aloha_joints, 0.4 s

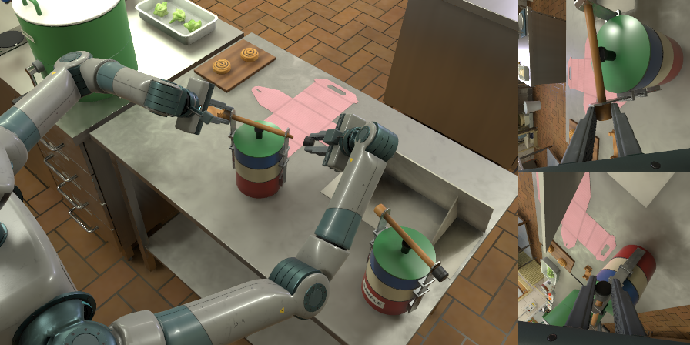R joints 68 11 -26 63 -104 94 87, 787 -31 232, 9 74 -66, -77 -37 -52, 25. L joints 79 39 -69 124 -137 101 0, 680 192 235, 72 10 -69, -64 -29 -71, 24. Torso joints 724. Base. Camera 103 -625 1163, 42 50 -76, 77 -64 1
[1.380, 0.680, -1.213, 2.158, -2.399, 1.770, 0.008, 0.19, 1.184, 0.195, -0.448, 1.098, -1.821, 1.647, 1.524, 0.19, 0.724, 0.000, 0.000, 0.000]

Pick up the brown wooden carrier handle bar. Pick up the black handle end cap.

[1.380, 0.681, -1.212, 2.157, -2.400, 1.767, 0.007, 0.00, 1.180, 0.185, -0.450, 1.091, -1.821, 1.642, 1.552, 0.11, 0.724, 0.000, 0.000, 0.000]
